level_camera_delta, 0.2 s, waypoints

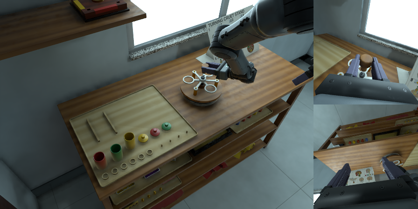R 631 651 767, -23 91 35, -84 0 -54, 94. L 251 737 949, -80 23 56, 57 0 82, 36. Base. Camera 923, 0 73 68, 100 0 0

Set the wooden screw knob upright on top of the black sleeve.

R500501500499501500500 L500501500500500500464 B500500500
